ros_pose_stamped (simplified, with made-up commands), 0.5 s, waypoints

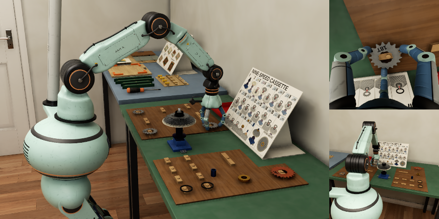R 575 -35 16, -1 1 -100, 78 62 0, 72, tips 0 -42 146, 41 24 147, -37 21 146. Base. Camera -362 -1550 718, 40 86 -33, 91 -42 -1
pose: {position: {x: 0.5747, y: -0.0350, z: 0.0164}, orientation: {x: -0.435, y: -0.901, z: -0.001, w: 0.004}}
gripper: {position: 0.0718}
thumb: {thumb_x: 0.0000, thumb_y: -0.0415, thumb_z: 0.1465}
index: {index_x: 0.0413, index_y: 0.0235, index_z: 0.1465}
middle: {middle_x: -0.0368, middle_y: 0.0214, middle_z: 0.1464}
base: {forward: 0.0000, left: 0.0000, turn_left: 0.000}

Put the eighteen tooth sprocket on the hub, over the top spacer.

pose: {position: {x: 0.5571, y: -0.0489, z: 0.0864}, orientation: {x: -0.435, y: -0.901, z: -0.001, w: 0.004}}
gripper: {position: 0.0570}
thumb: {thumb_x: 0.0000, thumb_y: -0.0390, thumb_z: 0.1460}
index: {index_x: 0.0372, index_y: 0.0212, index_z: 0.1463}
middle: {middle_x: -0.0337, middle_y: 0.0191, middle_z: 0.1458}
